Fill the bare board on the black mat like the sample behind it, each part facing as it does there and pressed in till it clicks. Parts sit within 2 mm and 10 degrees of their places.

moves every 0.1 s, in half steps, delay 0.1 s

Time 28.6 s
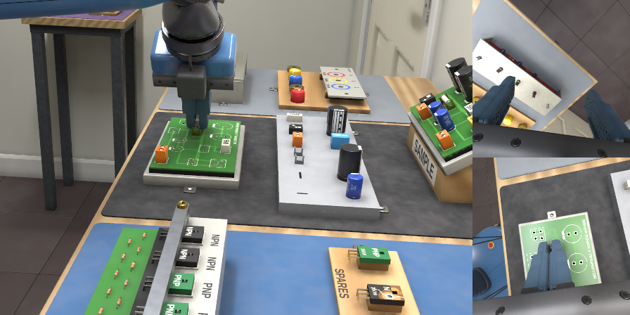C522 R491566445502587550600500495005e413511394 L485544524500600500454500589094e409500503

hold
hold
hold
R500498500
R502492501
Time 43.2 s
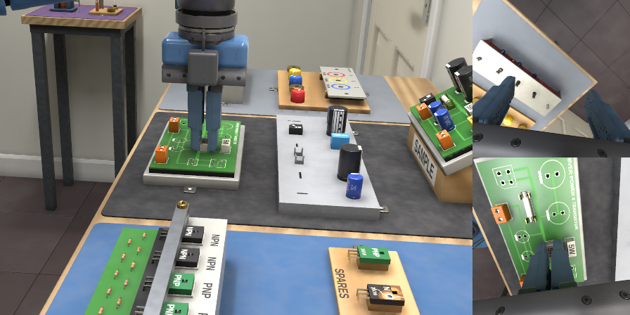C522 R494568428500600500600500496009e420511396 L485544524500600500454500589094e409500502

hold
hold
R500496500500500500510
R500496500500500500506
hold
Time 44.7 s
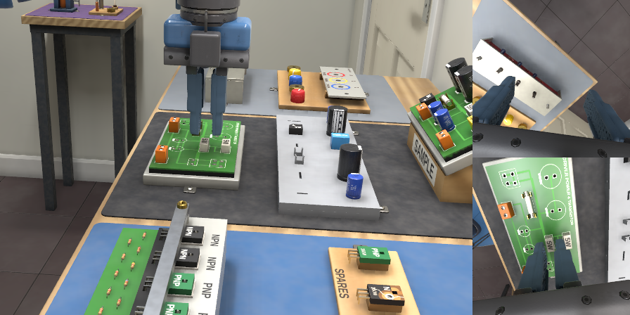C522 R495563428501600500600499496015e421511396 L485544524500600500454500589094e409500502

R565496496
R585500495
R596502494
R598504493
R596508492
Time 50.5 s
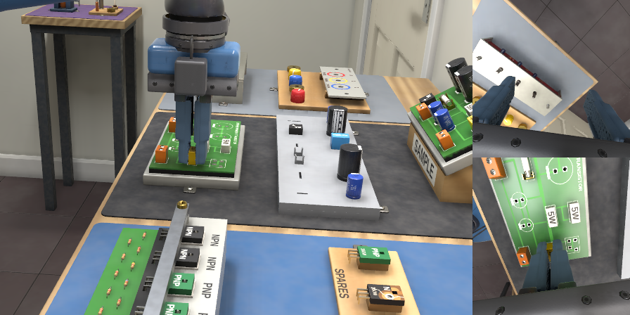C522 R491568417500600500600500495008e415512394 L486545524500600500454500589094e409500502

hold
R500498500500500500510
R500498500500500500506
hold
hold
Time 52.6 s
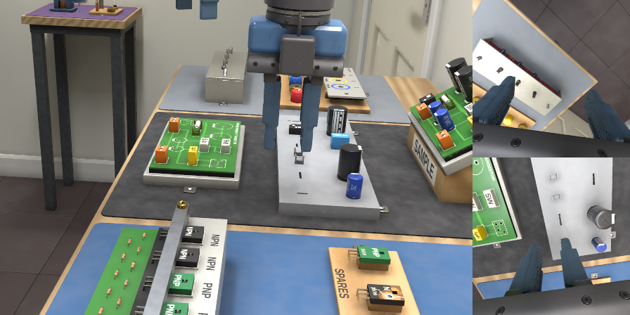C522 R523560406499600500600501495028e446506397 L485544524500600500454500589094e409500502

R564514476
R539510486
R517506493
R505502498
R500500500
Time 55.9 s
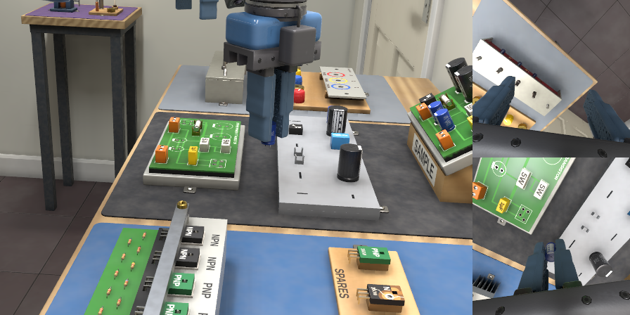C522 R507559416501600500566500575014e427511397 L485544524500600500454500589094e409500502

R412502545502420501500
R427510537502432501500
R443520528499448502500
R465524519499468502500
R484522509502484501500
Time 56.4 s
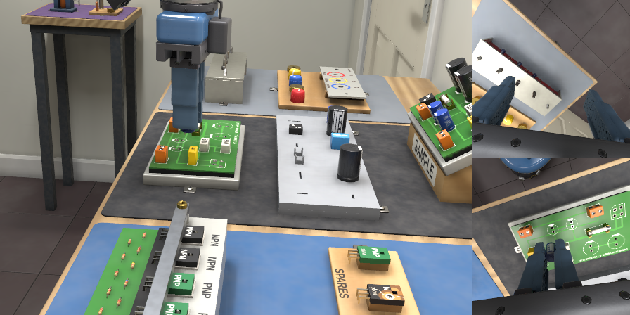C522 R488561425500600500512500599014e415511394 L485544524500600500454500589094e409500502

R495514502
hold
hold
hold
R500506500
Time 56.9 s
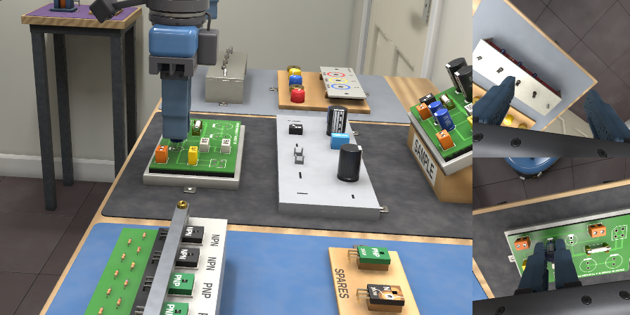C522 R486564427500600500505500600014e413511393 L485544524500600500454500589094e409500502

R500512500498500499500
R500514500
R500514500
R500514500
R500514500
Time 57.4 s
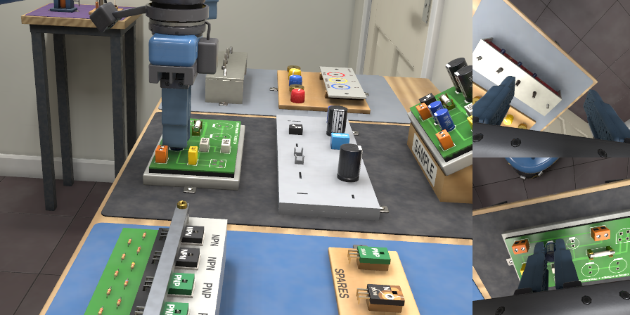C522 R486567427500600500505500600014e413511393 L485544524500600500454500589094e409500502

R500508500
R500498500
R500496500
hold
hold
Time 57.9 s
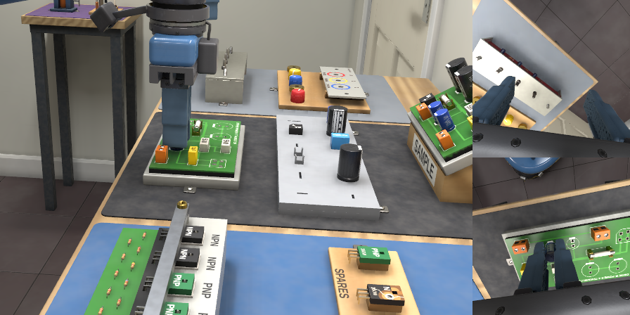C522 R486567427500600500505500600014e413511393 L486544524500600500454500589094e409500502

hold
R500496500500500500510
R500496500500500500507
hold
hold
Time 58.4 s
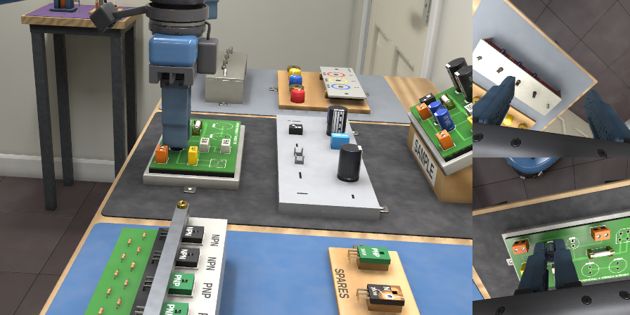C522 R486567427500600500505500600014e413511393 L485544524500600500454500589094e409500502

hold
hold
R500498500
R500482500
R500466500
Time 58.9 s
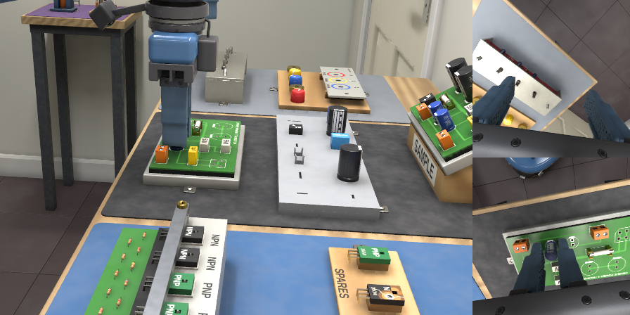C522 R486565427500600500505500600021e413511393 L485544524500600500454500589094e409500502

R501458503
R509460505
R530476517
R554494532500500500509
R578506548
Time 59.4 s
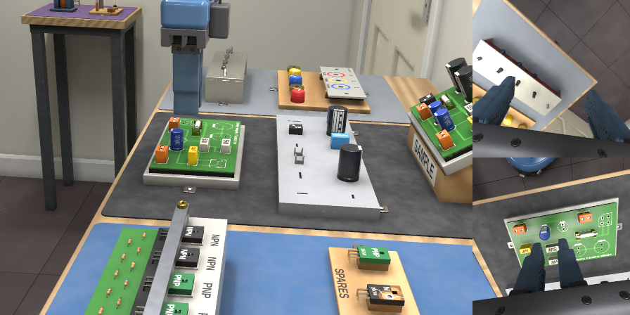C522 R492557431500600500505500600021e421511397 L485544524500600500454500589094e409500502

R596514558
R603520563
R600526560
R582528549
R563526538
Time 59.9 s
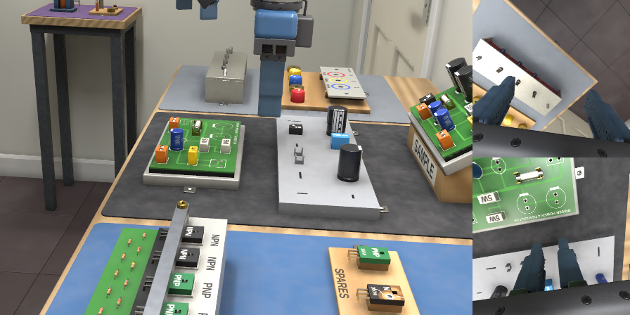C522 R517563445500600499505501600027e443507408 L485544524500600500454500589094e409500502

R538522524
R519516511
hold
hold
hold
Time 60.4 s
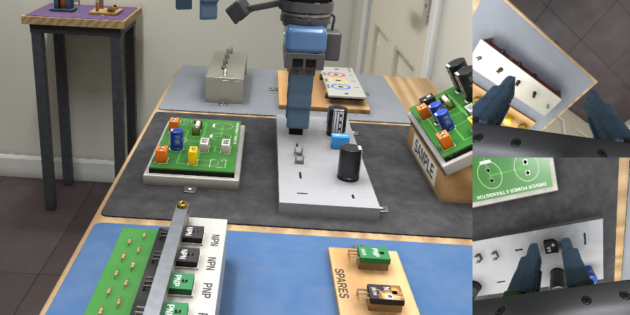C522 R524567450500600500505500600030e453502414 L485544524500600500454500589094e409500502

R499508502
R499514502
R500512500
R500510500
hold
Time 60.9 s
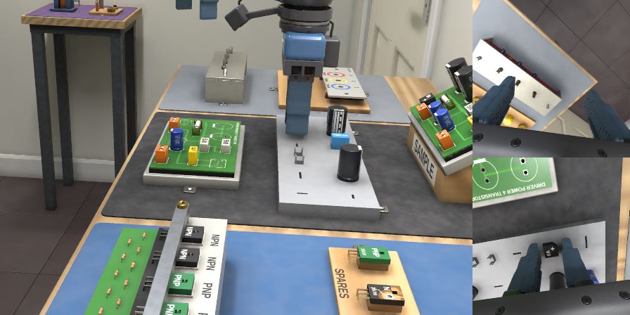C522 R524569450500600500505500600030e453501414 L485544524500600500454500589094e409500502

R498500499
R498500499500500500470
hold
hold
hold
hold
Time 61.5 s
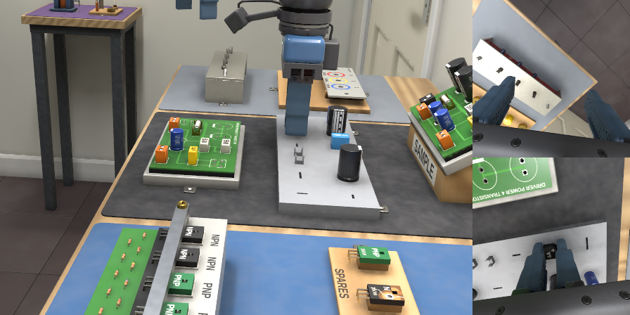C522 R524570450500600500505500600017e453501414 L485544524500600500454500589094e409500502

hold
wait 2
R500490500
R498480499500498500500
R489470500500486500500
R475466499500470500500
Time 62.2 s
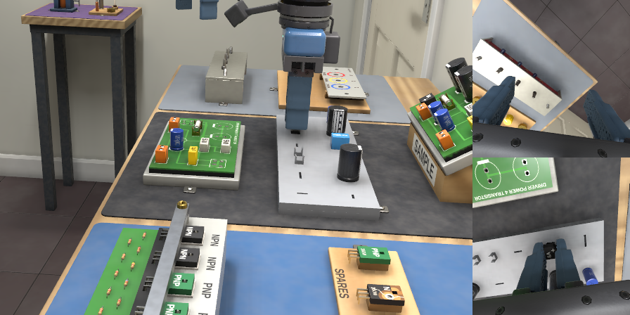C522 R523566450500600500500500600017e452502413 L485544524500600500454500589094e409500502

R453468500500444500500
R434478501500420500500
R420488503499404502500
R414496503499396502500
R414500503500394500500
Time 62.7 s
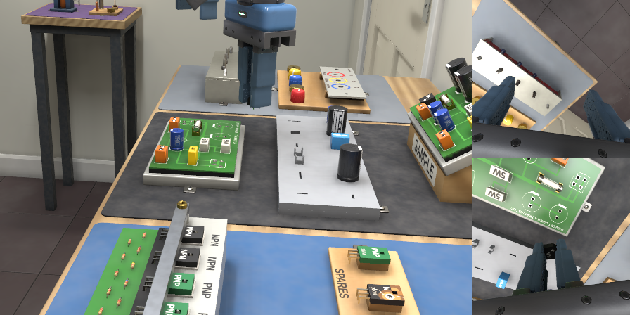C522 R507561450500600500438500579017e441507409 L485544524500600500454500589094e409500502

R418502504500398500500
R431510503499414502500
R446520502499432502500
R468522501500458500500
R485520501500480500500
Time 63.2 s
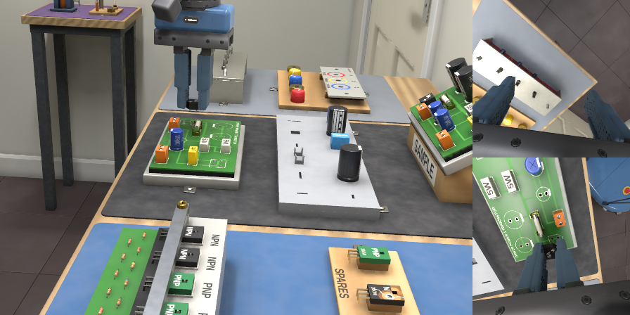C522 R488564451500600500400500508017e425511402 L485544524500600500454500589094e409500502

R494514500
hold
hold
hold
R500504500
R500510500
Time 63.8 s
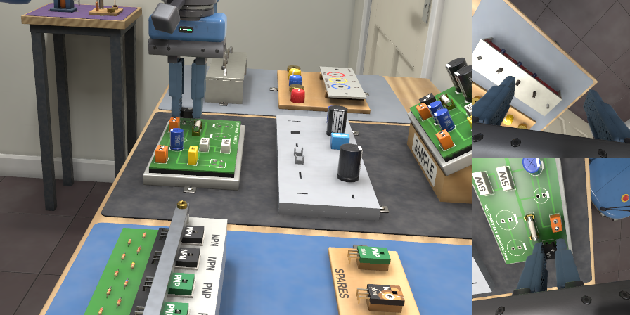C522 R487567451500600500400500505017e425511401 L485544524500600500454500589094e409500502

R500514500
R501514498
R500516500
R500518500
R500510500
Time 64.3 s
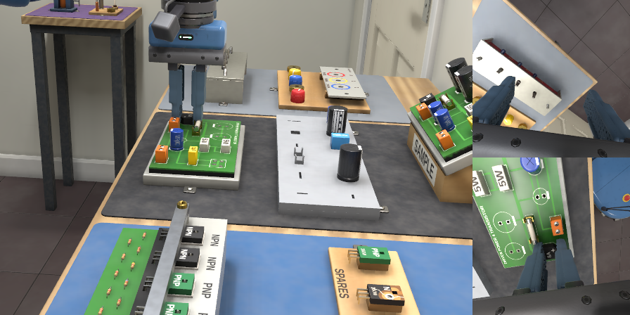C522 R487568451500600500400500505017e425511401 L485544524500600500454500589094e409500502

R500500500
R500498500
hold
hold
hold
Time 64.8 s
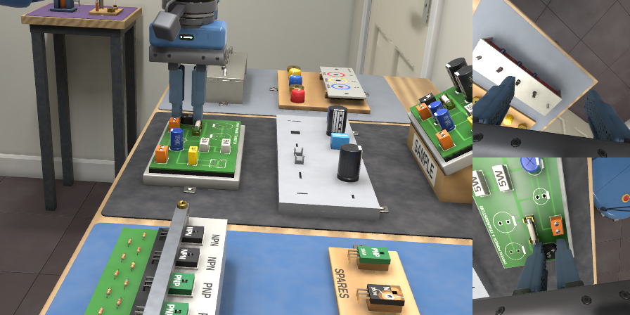C522 R487568451500600500400500505017e425511401 L485544524500600500454500589094e409500503

R500498500500500500510
R500498500500500500506
hold
hold
R500494500
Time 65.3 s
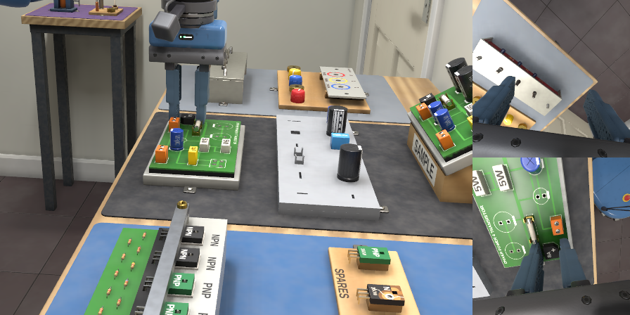C522 R487568451500600500400500505027e425511401 L485544524500600500454500589094e409500502

R500476500
R502456501
R514446503
R532450505500500500505
R564470512
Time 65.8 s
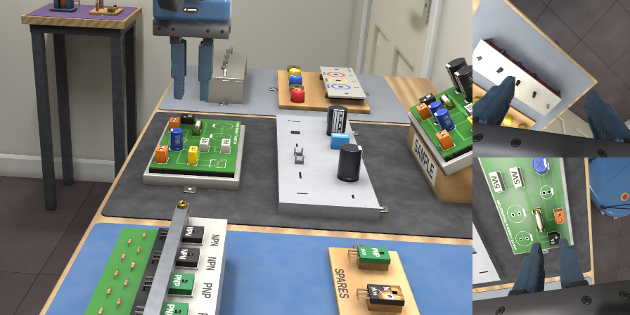C522 R490559451501600500400501505023e426511402 L485544524500600500454500589094e409500502

R591492518
R611504523
R619508524
R619512524
R613518522
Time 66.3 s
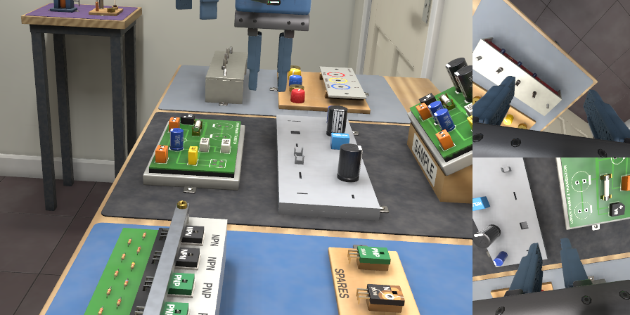C522 R517558457500600500400500505028e447504414 L485544524500600500454500589094e409500502

R596520518
R574520514
R546516508
R519510505
R506506502
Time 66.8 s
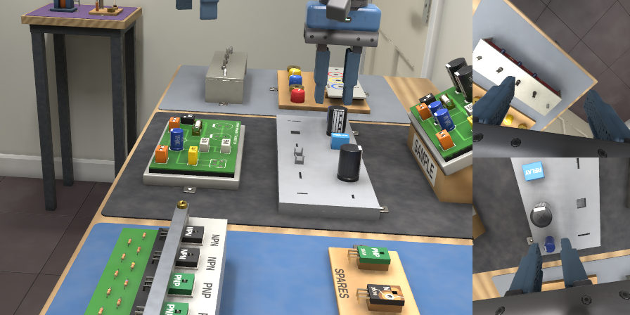C522 R538563461500600500400500505028e469489423 L485544524500600500454500589094e409500502

hold
hold
hold
R498512499
R498524499
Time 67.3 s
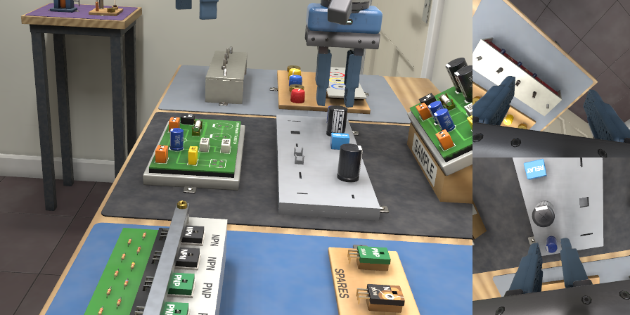C522 R538564461500600500400500505028e469489423 L485544524500600500454500589094e409500502

R499524502
R499516502
R498508499
hold
hold
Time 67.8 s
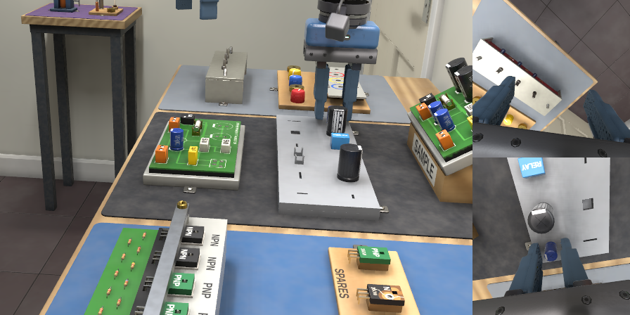C522 R538568461500600500400500505028e470488424 L485544524500600500454500589094e409500502

R500498500499500502472
hold
hold
hold
hold
hold
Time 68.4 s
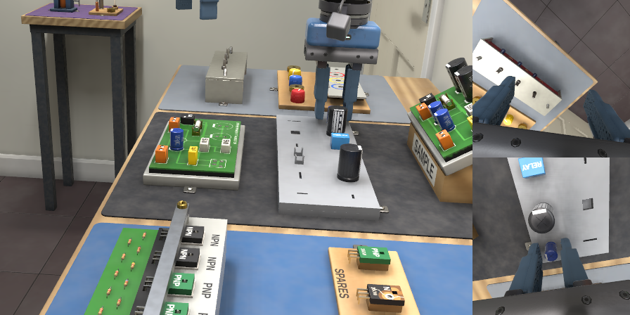C522 R538568461499600500400499505028e471487424 L485544524500600500454500589094e409500502

hold
hold
R500500500
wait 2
R500488500
R498476499
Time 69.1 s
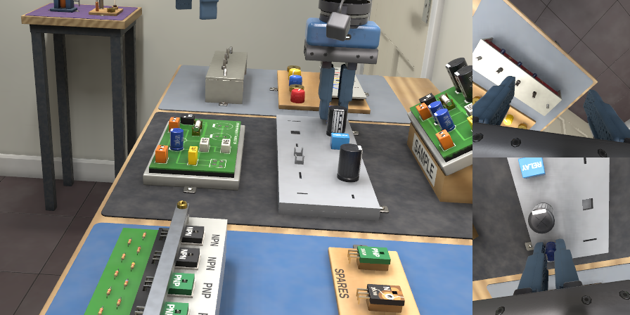C522 R538568461499600500400499505015e471487424 L485544524500600500454500589094e409500502

R493464495500512500500
R484458492500528500500
R468462484500554500500
R453472477500578500500
R443486471500594500500
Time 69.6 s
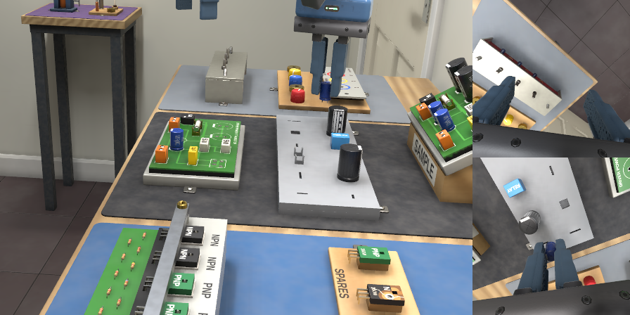C522 R532558458500600500410500543015e461496419 L485544524500600500454500589094e409500502

R439496469500602500500
R439502467499606502500
R441502468501606503500
R441500470500606500500
R439500469500606500500
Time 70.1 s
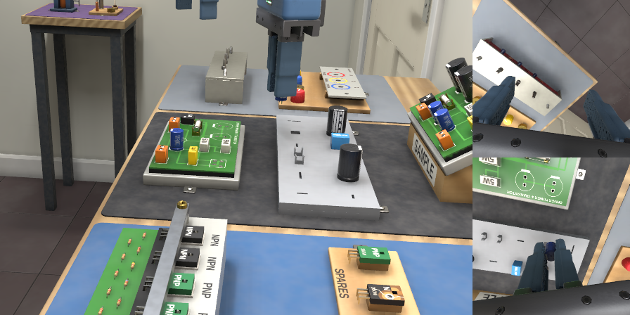C522 R515557449500600500488500599015e445505410 L485544524500600500454500589094e409500502

R439500469500604500500
R439500467499604502500
R439500467499606502500
R441502470500606500500
R443502471500604500500
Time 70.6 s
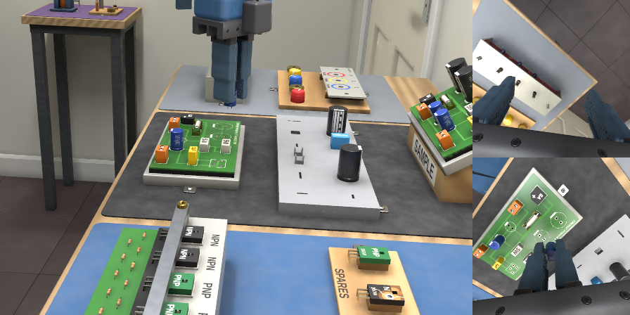C522 R500557441500600500571500571015e432510403 L485544524500600500454500589094e409500502

R443502471500598500500
R452512474500584500500
R463526480500566500500
R479532488500542500500
R489528494500520500500
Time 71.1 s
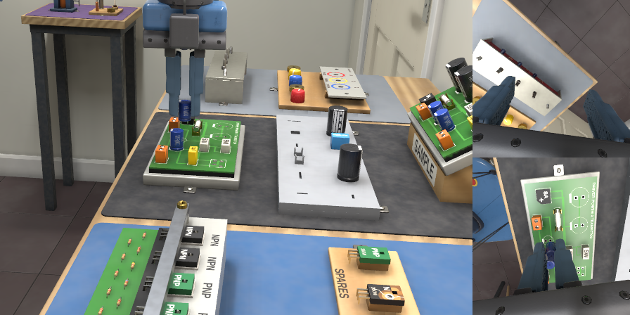C522 R487562434500600500600500498015e417511395 L485544524500600500454500589094e409500502

R496516499
hold
R500500500500500500500
R500500500
hold
R500506500
R500512500
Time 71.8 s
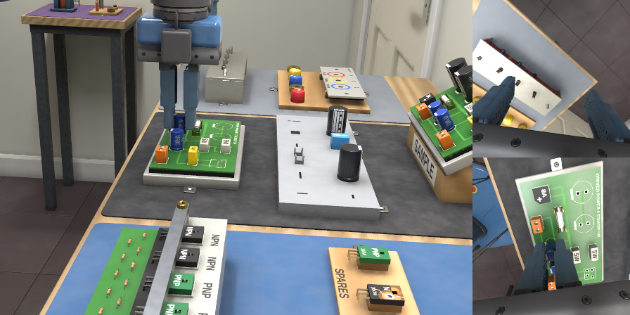C522 R486564434500600500600500495015e417511395 L485544524500600500454500589094e409500502

R500514500
R500514500
R500514500
R500516500
R500510500
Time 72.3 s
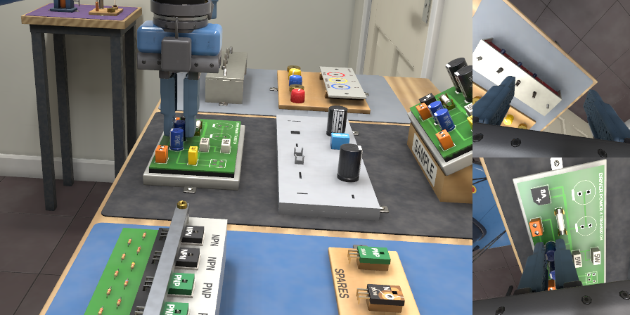C522 R486567434501600500600499495015e417511395 L485544524500600500454500589094e409500502

R500500500
R500498500
hold
hold
R500498500
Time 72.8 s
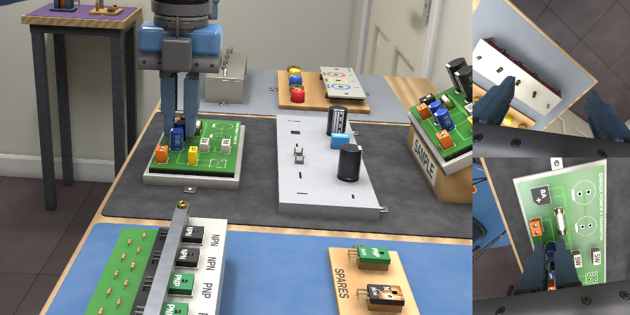C522 R486567434500600500600500495015e417512395 L485544524500600500454500589094e409500502

R500498500500500500510
R500498500500500500506
hold
hold
hold
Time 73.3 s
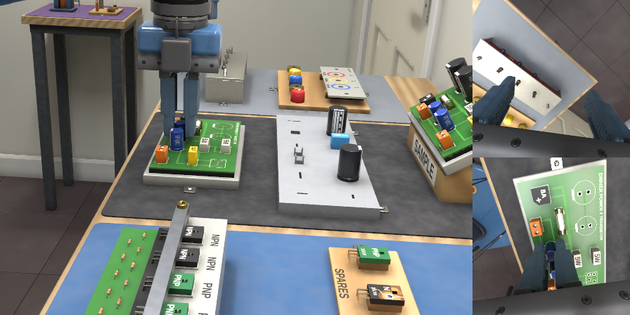C522 R486567434500600500600500495015e417511395 L485544524500600500454500589094e409500502

hold
hold
hold
R500498500
R500486500
R500472500
